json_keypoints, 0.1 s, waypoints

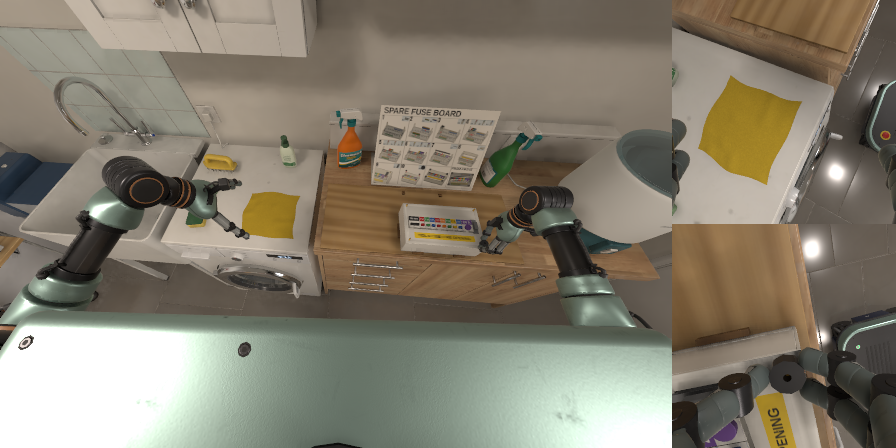R 434 -473 98, 1 1 -100, -98 22 -1, 19, tips 0 -18 146, 12 18 146, -12 18 146. L 438 270 257, 35 -32 -88, -92 -32 -25, 126, tips 0 75 145, 12 -74 147, -12 -74 147. Base. Camera 119 1 760, 49 1 -87, 3 -100 0
{"right": {"points": [433.0, -473.4, 218.1, 453.0, -476.9, 98.2, 415.0, -468.2, 98.0], "thumb": [0.0, -18.2, 145.6], "index": [11.5, 17.9, 146.4], "middle": [-11.5, 18.0, 146.1]}, "left": {"points": [396.4, 308.3, 362.8, 371.3, 246.4, 239.2, 505.1, 292.6, 275.2], "thumb": [0.0, 75.1, 145.5], "index": [11.5, -74.1, 146.5], "middle": [-11.5, -74.1, 146.5]}, "base": [0.0, 0.0, 0.000]}

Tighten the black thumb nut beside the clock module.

{"right": {"points": [432.8, -473.4, 217.4, 451.4, -478.1, 97.5, 416.1, -467.1, 97.3], "thumb": [0.0, -17.2, 144.6], "index": [11.5, 17.9, 147.4], "middle": [-11.5, 19.0, 146.1]}, "left": {"points": [396.1, 308.9, 362.9, 370.6, 246.7, 239.6, 504.6, 292.9, 275.2]}, "base": [-0.1, 0.0, 0.000]}
